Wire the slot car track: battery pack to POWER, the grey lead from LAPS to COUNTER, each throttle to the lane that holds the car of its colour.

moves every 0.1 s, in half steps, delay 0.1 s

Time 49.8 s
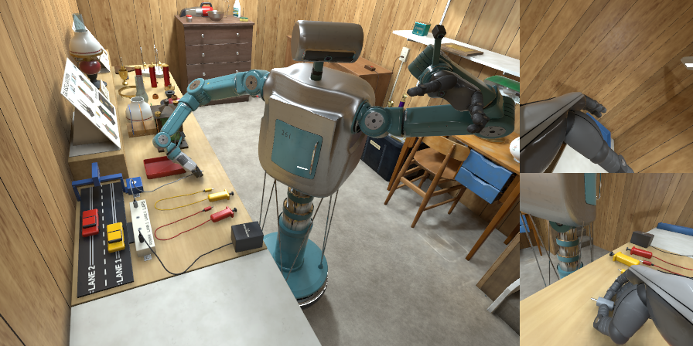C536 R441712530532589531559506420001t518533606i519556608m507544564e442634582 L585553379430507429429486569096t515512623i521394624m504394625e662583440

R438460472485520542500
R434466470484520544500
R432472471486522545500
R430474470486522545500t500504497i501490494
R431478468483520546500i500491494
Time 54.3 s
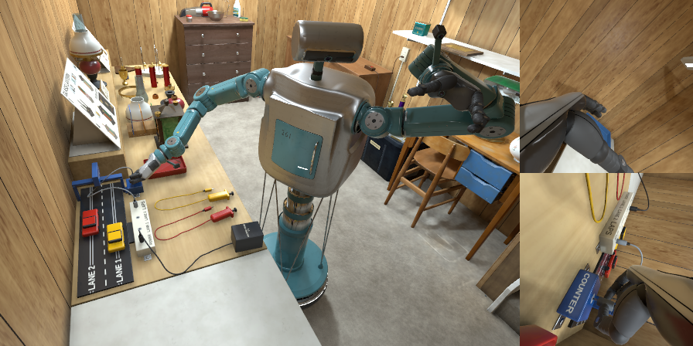C536 R380703502414551507490496401001t518534606i519556608m507545563e448646583 L585553379430507429429486569096t515512623i521394624m504394625e662583440

hold
R500504500
R500508500
R500512500498500499500
R500514500
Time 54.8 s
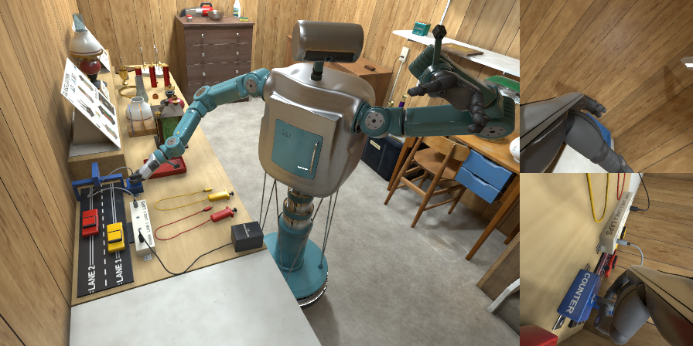C536 R380704502414551507490496401001t518534606i519556608m507545563e448647583 L586553379430507429429486569096t515512623i521394624m504394625e662583440

R499516502498500499500
R501516503
R503518504498500499500
R503522502498500499500
R503524504498500499500
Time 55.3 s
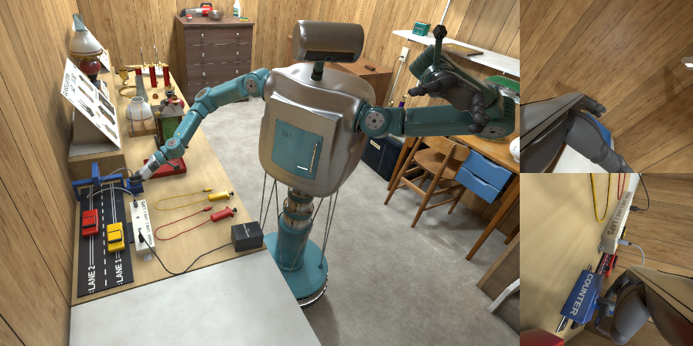C536 R380705502414551506490494401001t517534605i518556608m507545563e450649583 L586553379430507429429486569096t515512623i521394624m504394625e662583440

R503526504
R501522503498500499500
hold
hold
hold
R502510501t502511494i503484490
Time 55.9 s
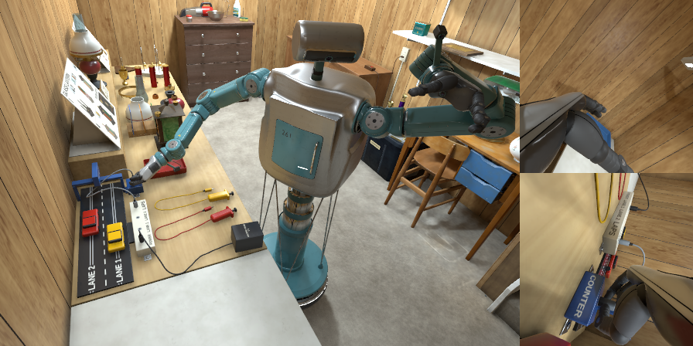C536 R380706502414551505490492401001t517534605i518556608m507545563e451650583 L586553379430507429429486569096t515512623i521394624m504394625e662583440

R500504500500500500500t502509495i503488493
R500502500t501503499i501495498
Rt500499500i500501500
Rt500498500
Rt500497500i500502500
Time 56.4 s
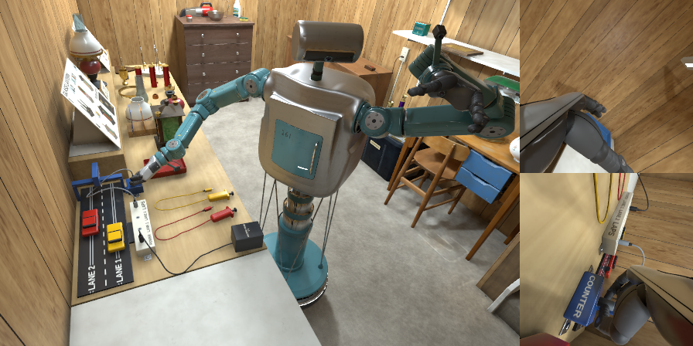C536 R380706502414551505490492401003t517533606i518558609m507545563e451650583 L586553379430507429429486569096t515512623i521394624m504394625e662583440

Rt500497500i500502500
hold
hold
Rt500501500i499503500m500499502
Ri500503499m500499506
Ri500502499
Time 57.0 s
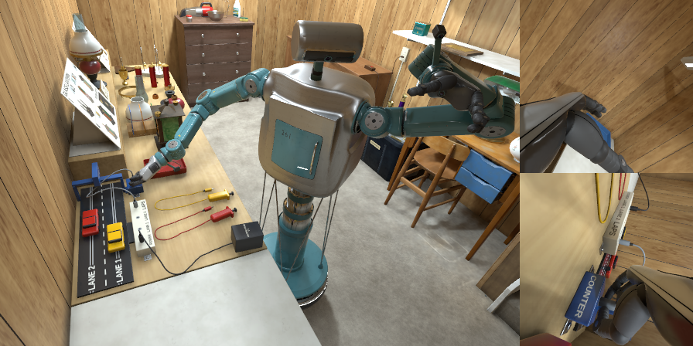C536 R380706502414551505490492401007t517531606i518562608m507544565e451650583 L585553379430507429429486569096t515512623i521394624m504394625e662583440

Rt501501501m500500506
Rm500500506
hold
R512496500
R531492502501500498500m499500503
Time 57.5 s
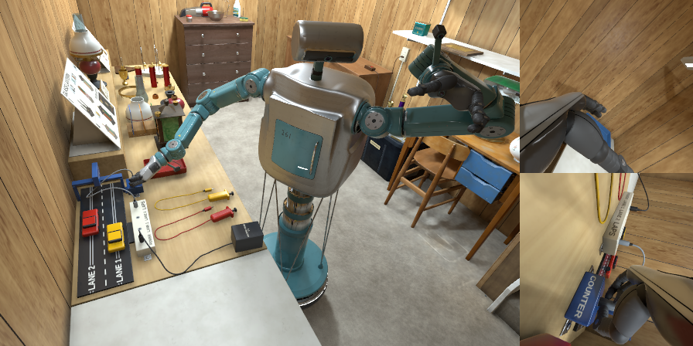C536 R381706502414551505490493401006t518532607i518562608m507544573e451650583 L585553379430507429429486569096t515512623i521394624m504394625e662583440

R549488502503498490500t499495500i499504500
R562486505507492476500m500500501
R570486505510486462500
R581488507514482451500
R588488503516482447500
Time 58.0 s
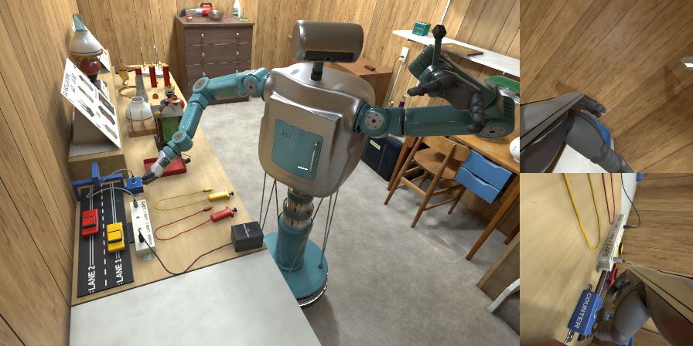C536 R398703503428570502498501400012t517527607i517566608m506543575e445633588 L585553379430507429429486569096t515512623i521394624m504394625e662583440

R591490498517482445500
R587494492515482444500
R583496483514482446500
R582496473513480445500
R582498464514480443500
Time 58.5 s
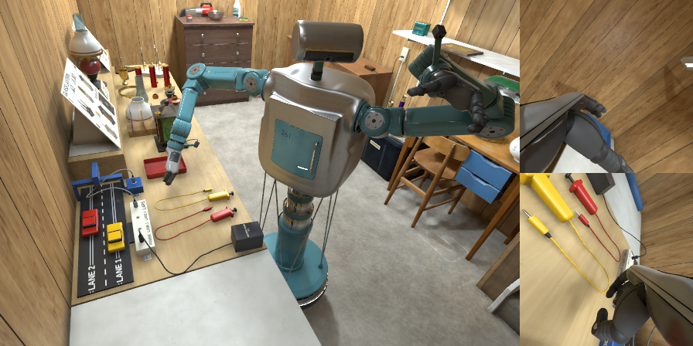C536 R422703501467594506517512402013t517527607i517566608m506543575e441624586 L585553379430507429429486569096t515512623i521394624m504394625e662583440

R579500453514480443500
R577502445515480444500
R571504439514480446500
R565508433514480446500
R561510429515480444500
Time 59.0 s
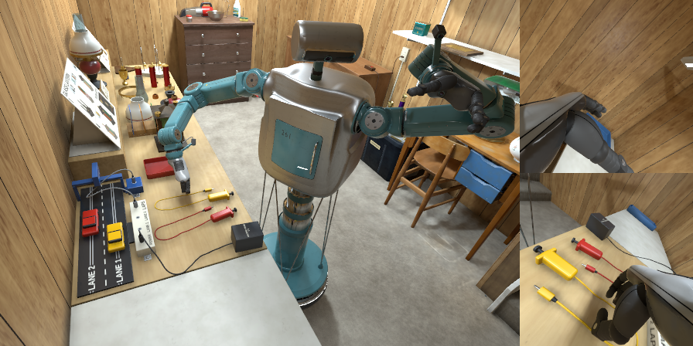C536 R443704487513598517540510409013t517527607i517566608m506544575e440643568 L585553379430507429429486569096t515512623i521394624m504394625e662583440

R558514425515482444500
R554518432514482451500
R544524447511486460500
R530522467509490473500
R515514486
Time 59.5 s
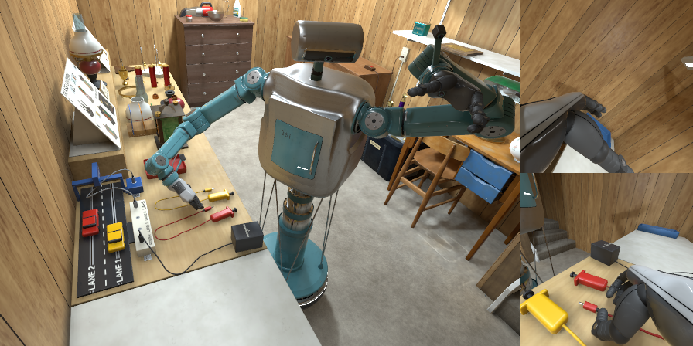C536 R456708472547582531555500416013t517527607i517566608m506544575e445655540 L585553379430507429429486569096t515512623i521394624m504394625e662583440

R505506498
hold
hold
hold
R509510508
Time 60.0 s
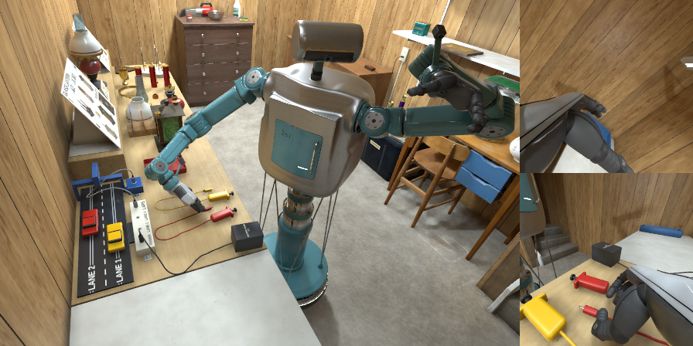C536 R457709472548582532555500417013t517527607i517566608m506544575e445656539 L585553379430507429429486569096t515512623i521394624m504394625e662583440

R521520516
R525532521
R523536520
R515536513
R508528507
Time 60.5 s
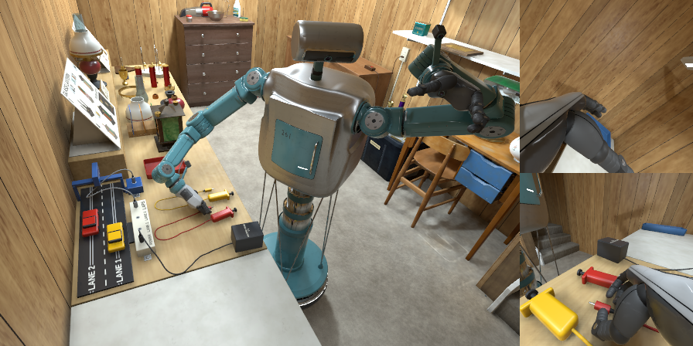C536 R462716476548582532555500417013t517527607i517566608m506544575e447659543 L585553379430507429429486569096t515512623i521394624m504394625e662583440

R503516502500498500500
hold
hold
Rt501503500i501497500
Rt501505500i501495500
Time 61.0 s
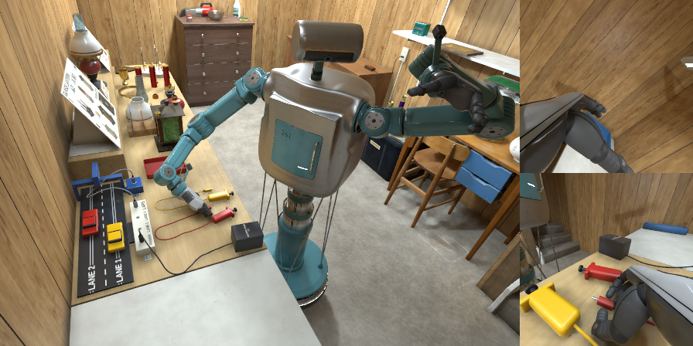C536 R463718476547582532556500417011t517528607i518565608m507544574e448660543 L585553379430507429429486569096t515512623i521394624m504394625e662583440

hold
Ri500495500
Rt500502500i500495500
Ri500495500
Rt500502500i501495500
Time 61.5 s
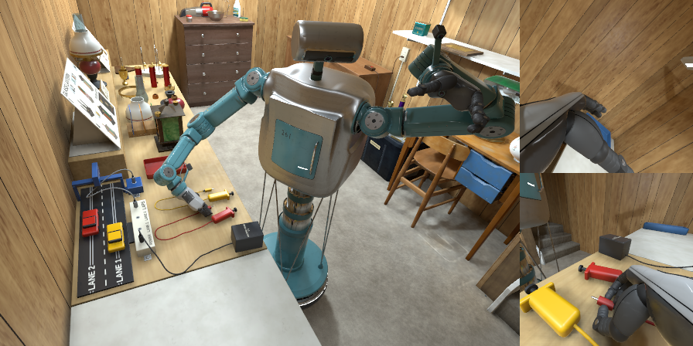C536 R463718476547582532556500417003t518532607i518558608m507544574e448660543 L585553379430507429429486569096t515512623i521394624m504394625e662583440

Rt500500499i500498499
Rt500504497i501495497m500500498
Rt501509495i502492495m500500497
Rt501510495i502492495m500500497
Rt501511495i502490495m500500497
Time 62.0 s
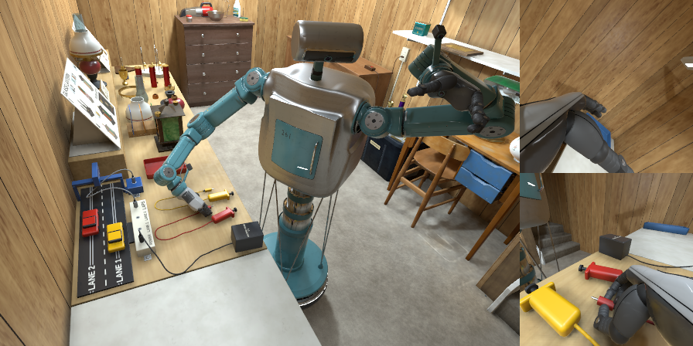C536 R463718477547582532556501417001t518534605i519557607m507544571e448660543 L585553379430507429429486569096t515512623i521394624m504394625e662583440

Rt501510496m500500497
Rm500500497
Rm500500497
hold
R497492498500502504500t502514492i501486491m500500497
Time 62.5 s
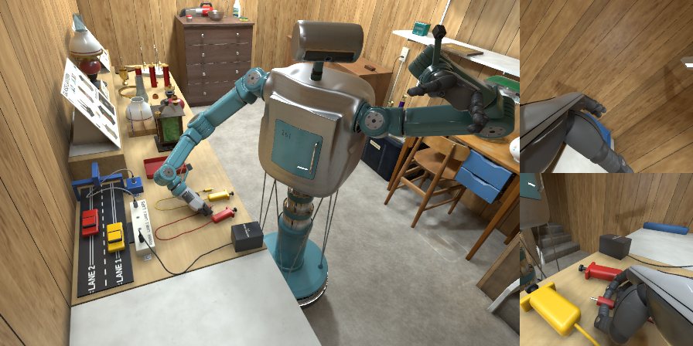C536 R463718477547582532556500417001t518534606i520557608m507544567e448660543 L585553379430507429429486569096t515512623i521394624m504394625e662583440

R492478498499508511500t502515492i501485490m500500497
R481464494499514522500t502516492i502484490
R466458488498520531500m500501498
R453458482498524540500t502514493i502485491
R446464481499526543500t502511495i502489494m500501498e474460526
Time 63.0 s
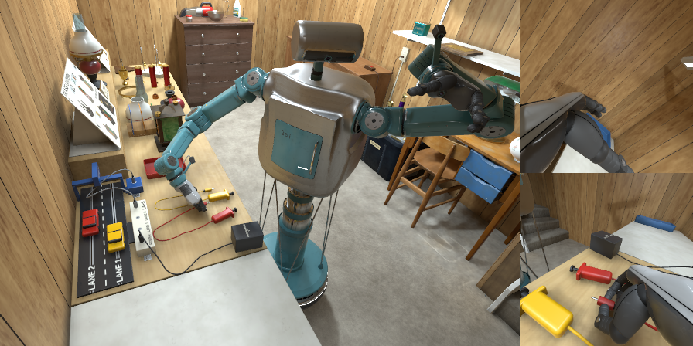C536 R455710474532591526543511410001t518534606i519556608m507545563e443654550 L585553379430507429429486569096t515512623i521394624m504394625e662583440

R445470480499526543500t502507497i502492496
R443474479499526543500
R441478478499526543500t501507497
R442478477499526543500m500500501
R441480478498526545500
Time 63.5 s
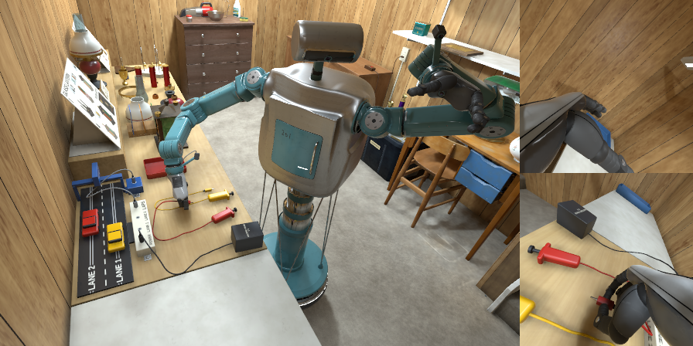C536 R439704468500598522514521403001t518534606i520556608m507545562e439647552 L585553379430507429429486569096t515512623i521394624m504394625e662583440

R441482478498526545500t501508496i501491494
R440484476498526545500t501510495i501489493
R440486476499524543500t501512494i501488492
R440486476499524543500t502513493i501486491
R440486476500526546500t502515492i501485490
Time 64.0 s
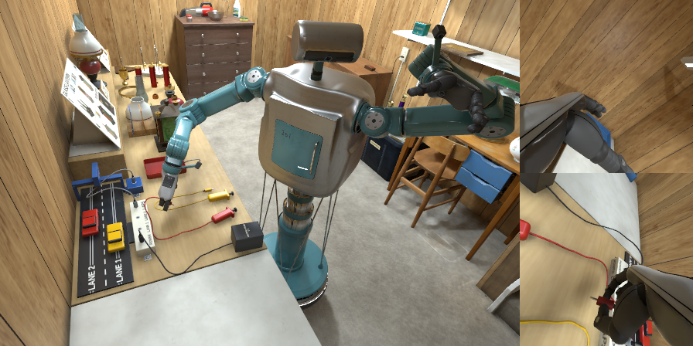C536 R422699462468592524483519403001t518534606i519556608m507545563e439648546 L585553379430507429429486569096t515512623i521394624m504394625e662583440

R440488476500526546500t502516491i503484489
R439490475498526545500t502516492
R439496475498526545500
R439498475500526546500
R446504479501522539500
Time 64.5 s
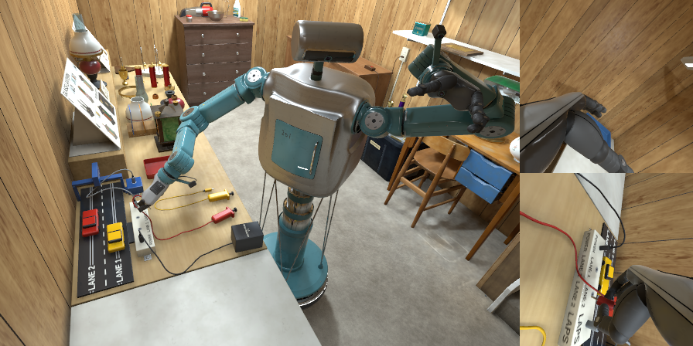C536 R405696456442574534455505411001t518534606i519556608m507545563e443652534 L585553379430507429429486569096t515512623i521394624m504394625e662583440

R459514484501516531500
R474518490501510519500
R489512496t501517491i503484490
R496506500t501515492i503485491
Rt501511495i502489494m500500499
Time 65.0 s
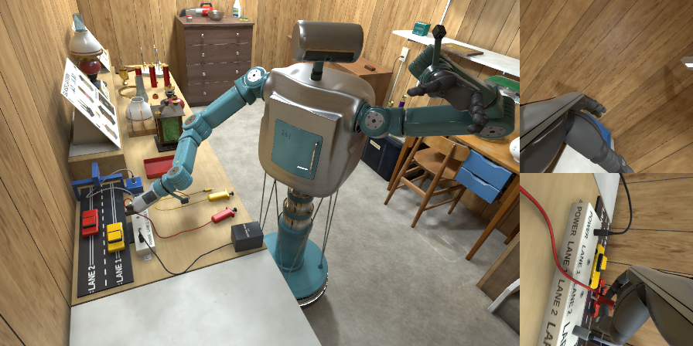C536 R398698454434564539447498415001t518534606i519556608m507545563e447654527 L585553379430507429429486569096t515512623i521394624m504394625e662583440

Rt501508497i501491496
hold
Rt501508496
R502502501501500503500i502491495
R504506497504500509500
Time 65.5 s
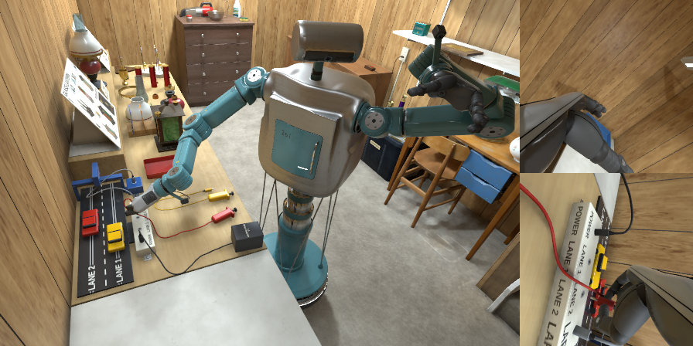C536 R398699454434564539447498415001t518534606i518556609m507545562e447654527 L585553379430507429429486569096t515512623i521394624m504394625e662583440

R506510497509500517500
R507512495512500520500
R509514496510500519500
R505512498507500513500
R500510500
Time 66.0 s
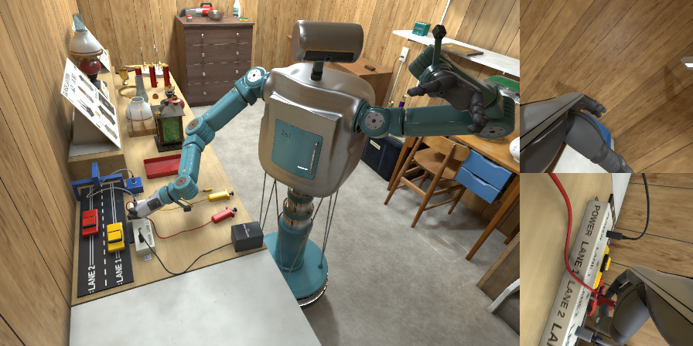C536 R400701453426550544448497415001t518534606i519556609m507545562e450656523 L585553379430507429429486569096t515512623i521394624m504394625e662583440

R497508501
R497508501
R500508500
R500510500
Rt501510496m500500501
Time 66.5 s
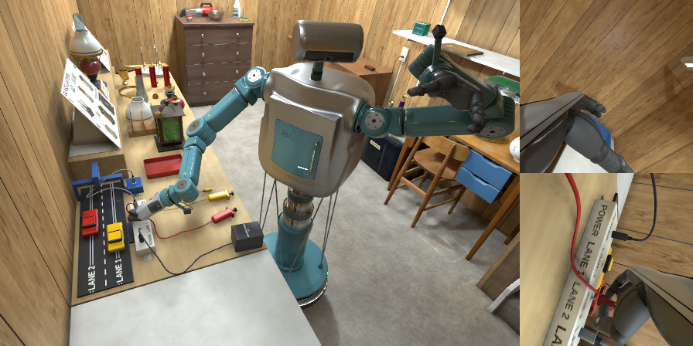C536 R399703453425550544448497415001t518534606i519556609m507545562e451657522 L585553379430507429429486569096t515512623i521394624m504394625e662583440

Rt501511495i502489493
R502504501t501513494i502487492
Rt502514493i502485491
Rt502515491i500484489
Rt503517490i503483488
